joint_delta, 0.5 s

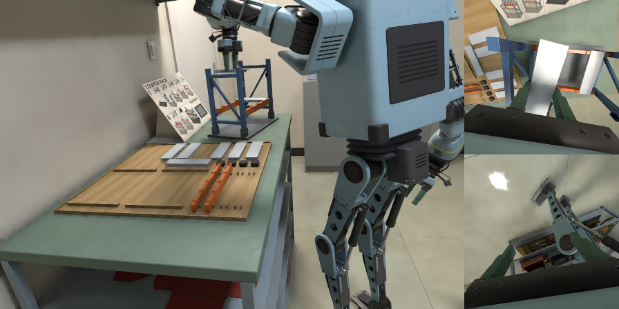R joints -16 8 28 52 64 -60 61, 27 -335 512, 17 52 -83, -77 60 22, 110. L joints 125 33 -118 83 -68 87 66, 509 247 1133, -6 10 -99, 40 -91 -11, 43. Torso joints 514. Base. Camera -728 867 1271, 85 -40 -36, -46 -88 -10

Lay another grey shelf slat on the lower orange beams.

R500499500506501499501500 L412480449514446389612490 T499 B500500500
